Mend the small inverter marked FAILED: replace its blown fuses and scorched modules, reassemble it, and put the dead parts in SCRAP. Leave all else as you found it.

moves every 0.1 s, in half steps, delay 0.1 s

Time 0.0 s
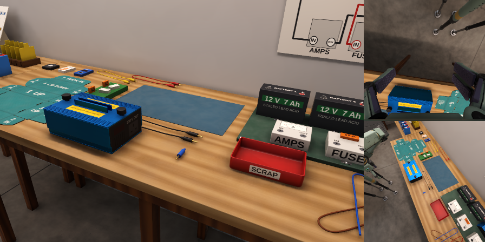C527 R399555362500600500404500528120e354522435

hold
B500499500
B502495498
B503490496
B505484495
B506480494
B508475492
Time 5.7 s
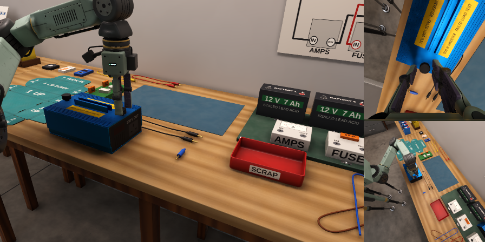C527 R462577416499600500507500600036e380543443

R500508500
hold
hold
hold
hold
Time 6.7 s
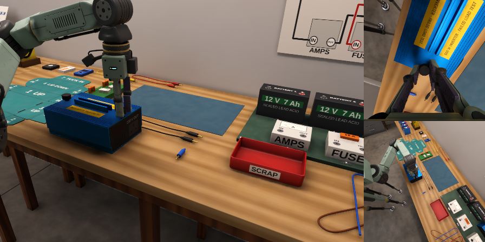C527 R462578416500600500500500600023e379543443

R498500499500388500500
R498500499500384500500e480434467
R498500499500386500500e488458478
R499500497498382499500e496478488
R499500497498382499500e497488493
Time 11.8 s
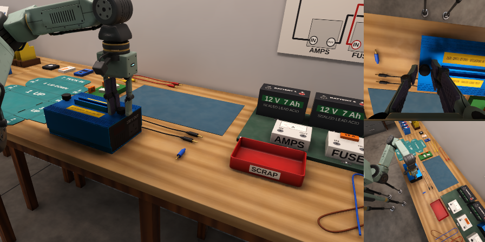C527 R461578416500600500416500554031e377538441

R500500500500620500500e498492496
R500500500500602500468e503504502
R500500500500518500500
R500500500500430500500
R498498499500390500500e479434466
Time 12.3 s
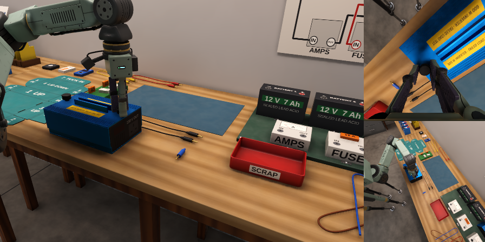C527 R462578416500600500444500583024e376535439

R498498499500380500500e484448472
R498498499500380500500e497482489
R499498497500380500500e499490494
R499498497500382500500e501496498
R499498497500380500500e500498500
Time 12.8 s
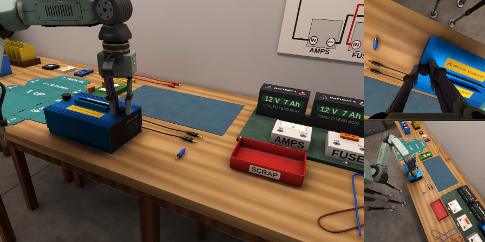C527 R462578416500600500401500485023e374528435

R499498497500380500500e502502501
R499498497500382500500e499496497
R499498497498382499500e498498499
R499498497498382499500e501506503
R499498497498382499500e500502500
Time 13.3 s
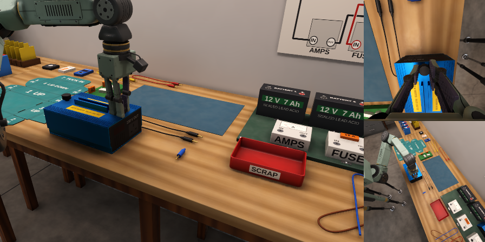C527 R461578416500600500471500404023e374528435

R499498497500382500500e500500500
R499498497500382500500e500498500
R499498497500380500500e499502502
R499498497500380500500e501506503
R501498498500382500500e500500500
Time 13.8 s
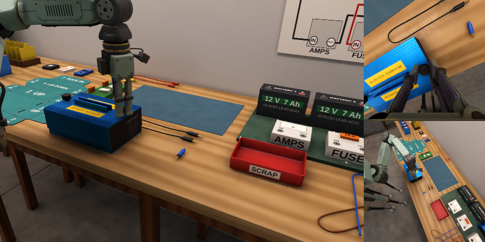C527 R461578416500600500574500432023e374528436

R501498498500382500500e498492496
R501498498500380500500e498496499
R501498498501380498500e501506503
R501498498501380498500e498500499
R501498498500380500500e496490495
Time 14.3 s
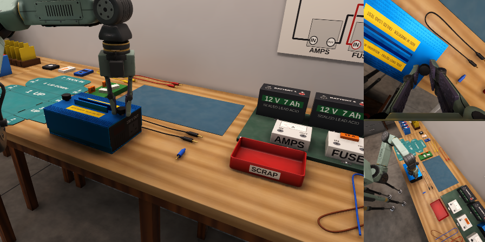C527 R461578416500600500593500537023e374527435

R501498498500388500500e491472485
R501498498501430498500
R500498500501474498500
hold
hold
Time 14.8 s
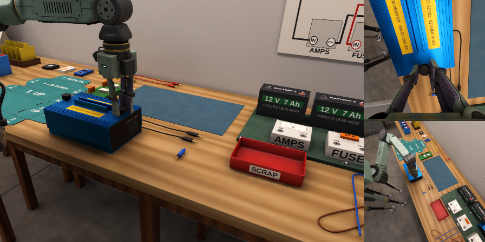C527 R461578416500600500561500579023e373523433

R501498498500550500510
R501498498500600500508
R500498500498620499500e516572538
R500500500500618500500
R500502500501616498500e511536516
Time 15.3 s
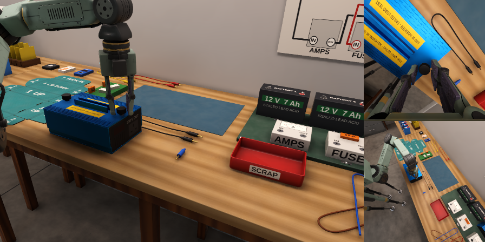C527 R462577416500600500600500509031e377536440

R500502500500616500500e501506503
R500500500500618500500e499494497
R500500500500620500500e500500500
R500500500500618500500e500498500
R500500500500618500500e498496499
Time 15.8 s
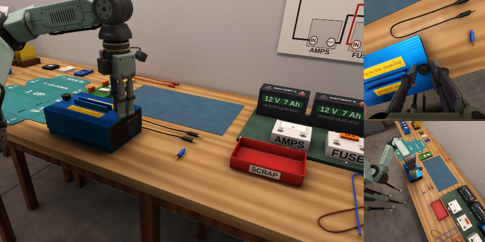C527 R461578416500600500561500421031e377537440

R500500500500618500500e501504503
R500500500500620500500e501506503
R500500500500618500500e498498499
R500500500500616500500e502502501
R500500500500618500500e499502502
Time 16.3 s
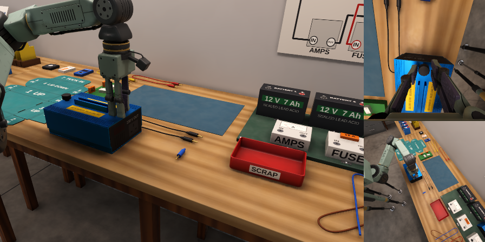C527 R461578416500600500446500416031e377537440

R500500500500620500500e497496498
R500500500500618500500e498492496
R500500500500620500500e500500500
R500500500500620500500e501506503
R500500500500620500500e500500500
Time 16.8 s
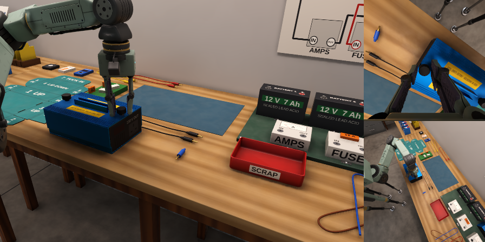C527 R461578416500600500401500513031e377537440

R500500500500620500500e498498499
R500500500500618500500e501506503
R500500500500618500500e502502501
R500500500500602500468e504510505
R500500500500518500500
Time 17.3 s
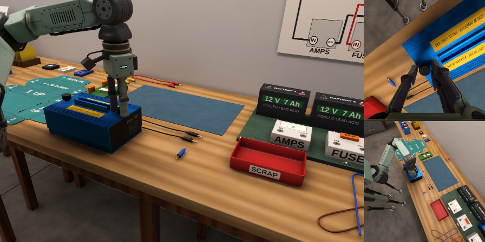C527 R461578416500600500465500594031e377538441

R500500500500430500500
R498498499500390500500e479438469
R498498499500382500500
R498498499500382500500e492470483
R498498499500380500500e501496498
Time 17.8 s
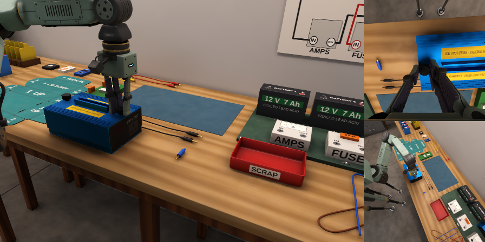C527 R461578416500600500408500540024e374528436

R499498497500382500500e502502501
R499498497500384500500e502506504
R499498497498382499500e498498499
R499498497498382499500e497496498
R499498497498380499500e502504501
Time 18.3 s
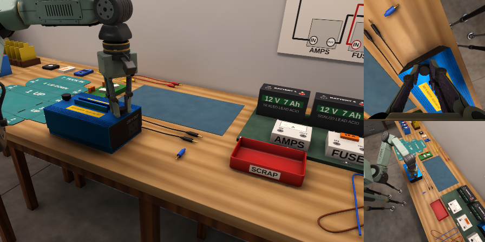C527 R462578416500600500432500427023e374527435

R499498497500380500500e501506503
R499498497500382500500e498494496
R499498497500382500500e498492496
R499498497500382500500e498504503
R499498497500382500500e501504503
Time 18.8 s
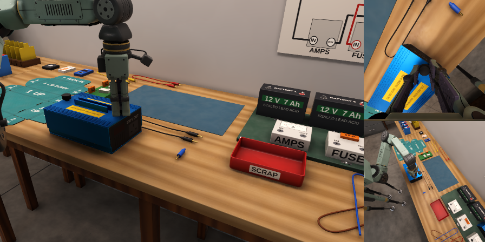C527 R461578416500600500536500407023e374527435

R499498497500380500500e499504502
R499498497500382500500e498498499
R499498497500382500500e498498499
R501498498500380500500e501504503
R501498498500384500500e502500501
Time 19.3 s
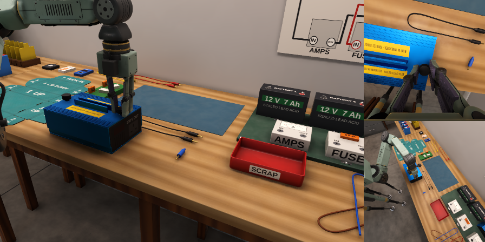C527 R461578416500600500600500494023e374527435

R501498498500384500500e498492496
R501498498500382500500e498492496
R501498498500390500500e495482490
R501498498500430500500
R501498498500474500500
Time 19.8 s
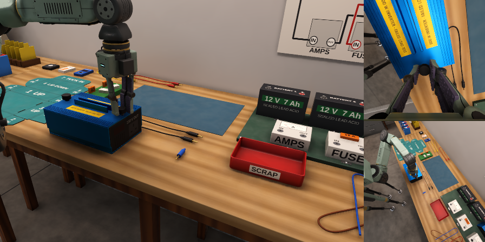C527 R461578416500600500563500578023e373524433

hold
hold
R501498498500550500510
R501498498500600500508e514558534
R501498498500620500500
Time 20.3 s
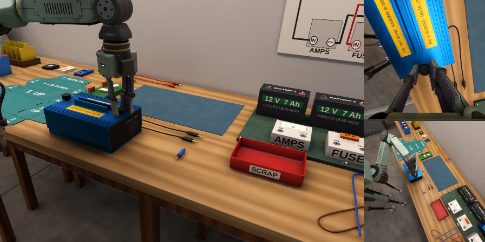C527 R462577416500600500585500552030e375529436

R500500500500620500500
R500500500500620500500e513536517
R499500502500618500500e502504501
R500500500500618500500e498496499
R500500500500618500500e501506503
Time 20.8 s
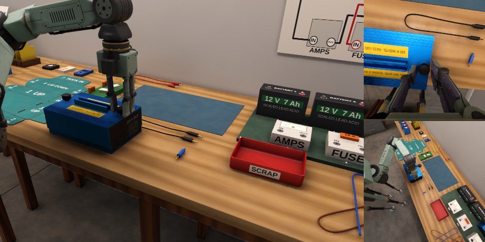C527 R461577416500600500583500445032e377537440

R500500500500616500500e499504502
R500500500500618500500e496490495
R500500500500620500500e498492496
R500500500500620500500e501504503
R500500500500620500500e503504502
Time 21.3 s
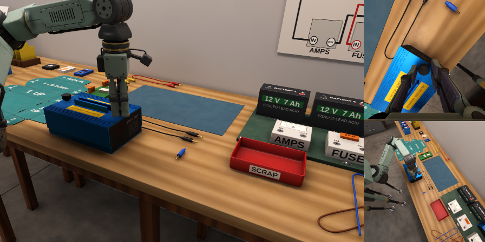C527 R461577416500600500487500401032e377537440

R500500500500618500500e498498499
R500500500500620500500e502504501
R500500500500620500500e501504503
R500500500500616500500e498498499
R500500500500616500500e498492496
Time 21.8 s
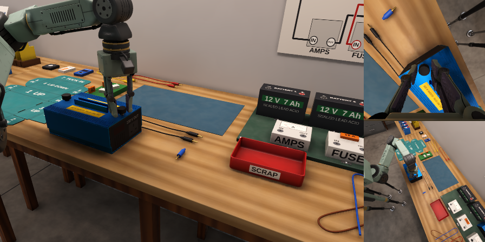C527 R461577416500600500405500468032e377537440

R500500500500620500500e500500500
R500500500500618500500e502502501
R500500500500620500500e498498499
R500500500500618500500e502502501
R500500500500620500500e502508504
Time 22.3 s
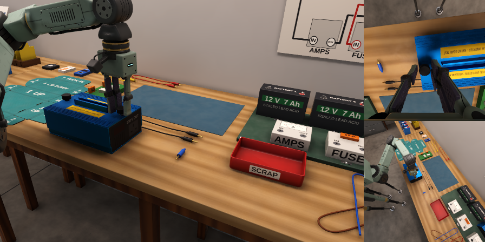C527 R461577416500600500430500571032e377537440

R500500500500604500468
R500500500500518500500e499494497
R500500500500430500500
R498498499500390500500
R498498499500380500500
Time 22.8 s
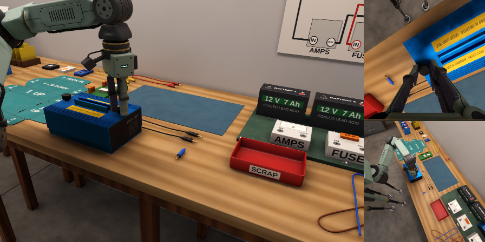C527 R461577416500600500435500576025e376535439

R498498499500380500500e490460478
R498498499500382500500e498492496
R499498497500382500500e502500501
R499498497500380500500e500500500
R499498497498382499500e499498497
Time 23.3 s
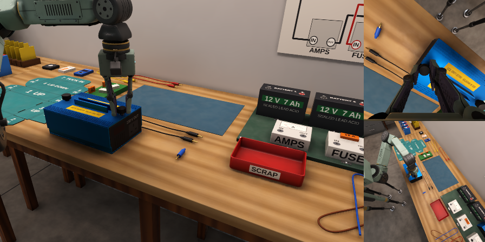C527 R462577416500600501407500464024e374527435

R498498499498380499500e500500500
R499498497498382499500e502506504
R499498497500380500500e500500500
R499498497500382500500e499496497
R499498497498382499500e500502500
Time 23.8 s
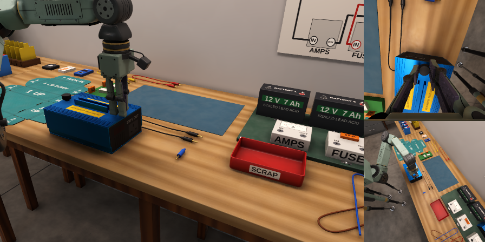C527 R461577416500600500492500400024e374527435

R499498497500380500500e501504503
R499498497500382500500e502506504
R499498497498382499500e498500499
R499498497500380500500e499496497
R499498497500384500500e502502501
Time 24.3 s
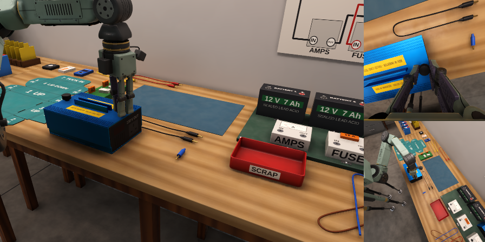C527 R461577416500600500587500451024e374527435

R499498497500382500500e501504503
R501498498500382500500e501502503
R501498498500382500500e497494498
R501498498500384500500e496490495
R501498498500392500500e495482490
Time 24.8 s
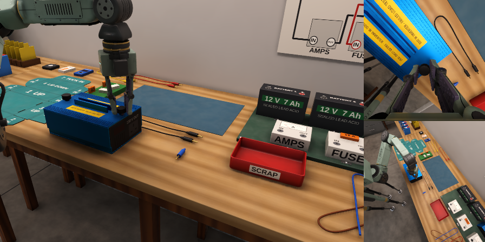C527 R461577416500600500582500557024e374526435

R501498498500432500500
R501498498500474500500
hold
hold
R501498498500552500510
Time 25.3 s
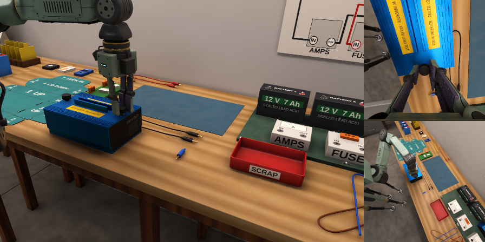C527 R461577416499600500561500579024e373523433

R501498498500602500508e513562536
R501498498498620499500
R500500500500620500500
R500500500500620500500e508528514
R500500500500616500500e498498499
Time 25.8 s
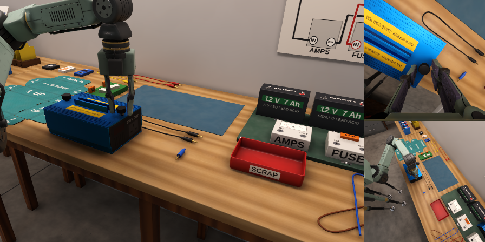C527 R462577416500600500600500498034e377537440

R500500500500620500500e495492497
R500500500500618500500e502502501
R500500500500616500500e502508504
R500500500500618500500e500500500
R500500500500620500500e498498499
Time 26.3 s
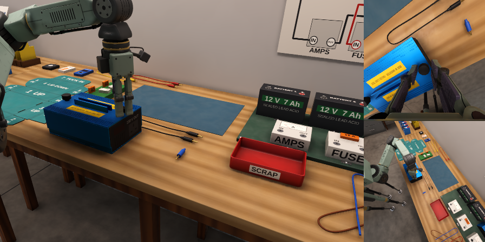C527 R462577416500600500531500405032e377537440

R500500500500618500500e498498499
R500500500500616500500e500500500
R500500500500616500500e498496499
R500500500500620500500e498496499
R500500500500622500500e501506503
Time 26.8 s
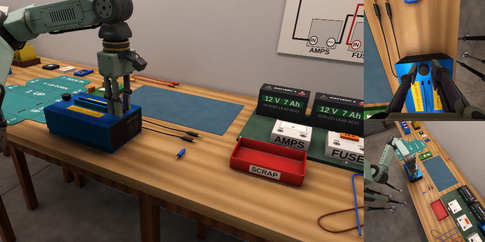C527 R461577416500600500428500431032e377536440

R500500500500618500500e501506503
R500500500500618500500e500500500
R500500500500616500500e497494498
R500500500500620500500e500500500
R500500500500620500500e498498499
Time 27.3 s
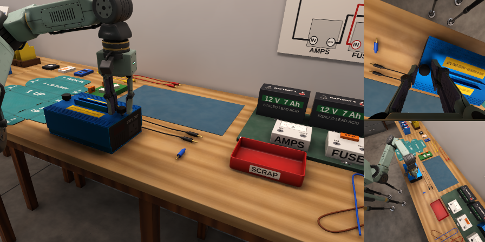C527 R461577416500600500406500535032e377537440

R500500500500618500500e498498499
R500500500500616500500e501506503
R500500500500604500468e498498499
R500500500500518500500e489468484
R500498500500430500500
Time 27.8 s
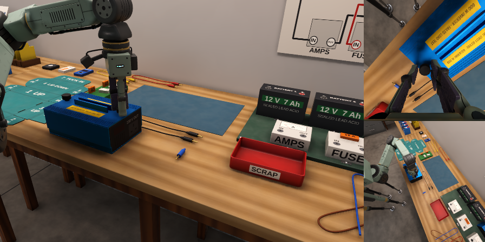C527 R461577416500600500461500592025e376534439

R500498500500388500500e485450474
R498498499500380500500e490466482
R498498499500380500500e495486492
R499496497500382500500e501496498
R499496497500382500500e502500501
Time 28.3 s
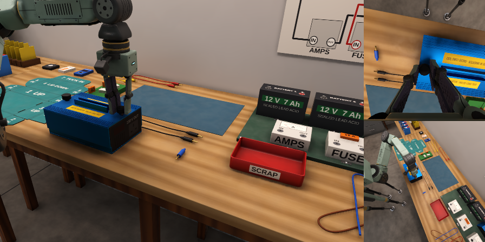C527 R462577416500600500400500507024e374527435

R499496497500382500500e501504503
R498496499498382499500e501500498
R498496499498380499500e498500499
R499496497500380500500e501504503
R499494497500384500500e500498500
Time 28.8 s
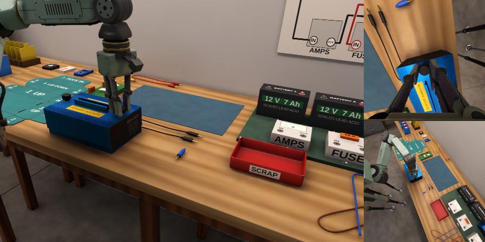C527 R461577416500600500450500414024e374527435

R499494497500380500500e498498499
R499494497500378500500e500500500
R499494497500382500500e500500500
R499494497500382500500e502502501
R499494497500380500500e499494497
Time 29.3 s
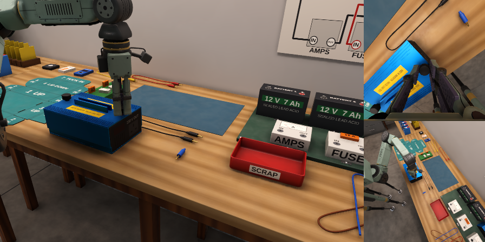C527 R461577416500600500547500412024e374527435

R499492497500382500500e499494497
R499492497500380500500e502500501
R501492498500382500500e502500501
R501492498500382500500e502500501
R501492498500380500500e499490494
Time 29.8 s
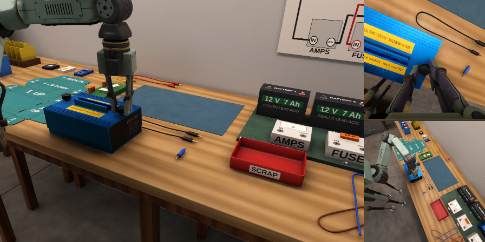C527 R461577416500600500599500516024e374527435

R501492498500382500500e499488494
R500496500500388500500e496480488
R500500500500430500500
R498500499500476500500
hold
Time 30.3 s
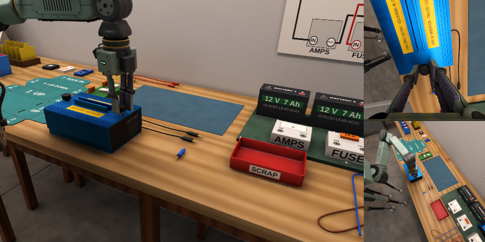C527 R461576416500600500561500579024e373523433

hold
R500476500500514500500
R500454500500534500500
R497460501500562500500e514528520
R495478504500586500500e518550532
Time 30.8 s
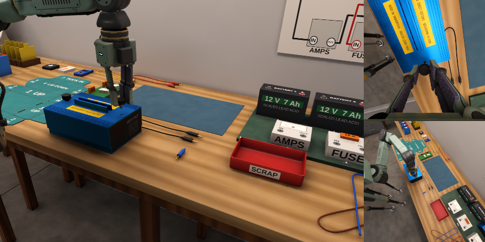C527 R461569416501600500580500560024e374525434

R490492505499598502500e515558533
R486496508502600501500e502534515
R484498507502600501500e488506497
R483498508502600501500e478492489
R483500508500600500500e480498490
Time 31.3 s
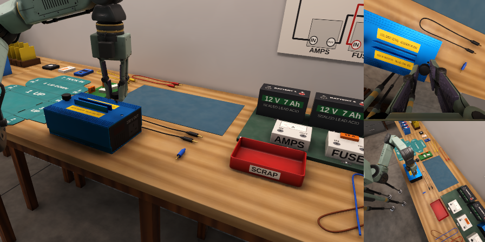C527 R458567418500600500596500472024e373532437

R481500507500602500500e481504493
R481500507500602500500e479502492
R482498510500602500500e478494486
R482500510499600502500e480494487
R483500508500598500500e483506494
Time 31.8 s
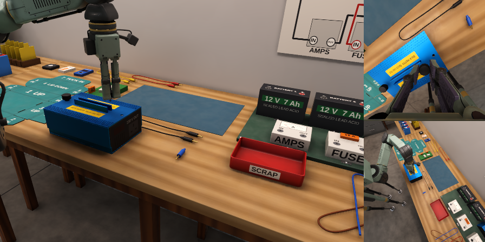C527 R453567420500600500533500406024e367532435

R483500508500600500500e483506494
R483500508500592500500e481498489
R487500506500574500500e487502494
R491500504500550500500e492504498
R496500502502528501500e495498497
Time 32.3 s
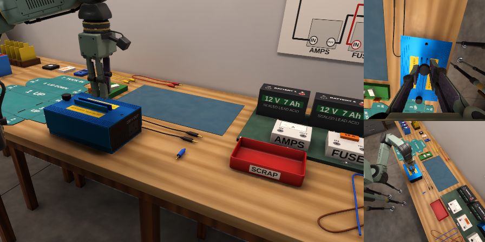C527 R449567422500600500459500409024e363534433

hold
hold
R500500500
R500502500
R500516500498500499500
R499530502
